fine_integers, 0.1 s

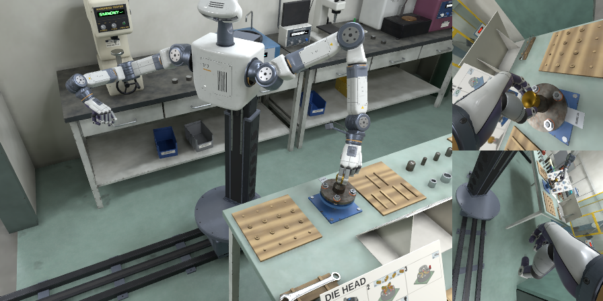R 439 -421 993, 24 9 -97, -36 93 -1, 22, tips 16 21 107, 17 72 108, 7 44 74, -10 40 66, -22 39 60. L 179 618 961, 0 1 -100, -97 -24 0, 33, tips 17 -23 124, 24 -71 125, 5 -70 125, -10 -41 57, -21 -40 53. Base. Camera 1307 775 1906, -67 -41 -61, -52 85 -1
43925,-42072,99339,-5289,28415,600,2187,1615,2113,10651,1658,7226,10766,654,4375,7413,-993,4006,6610,-2166,3862,5957,17927,61773,96082,-24652,19371,22,3303,1651,-2268,12419,2423,-7132,12531,487,-7010,12473,-961,-4057,5743,-2126,-3970,5258,0,0,0

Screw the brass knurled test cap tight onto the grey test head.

43941,-42072,99321,-5285,28410,614,2205,1620,2155,10701,1663,7295,10768,656,4376,7424,-998,4001,6599,-2145,3859,5953,17953,61621,96082,-19286,24826,-17,1799,1954,-6596,10511,2136,-4634,11726,506,-4903,11575,-972,-4081,5706,-2128,-4075,5179,0,6,-2
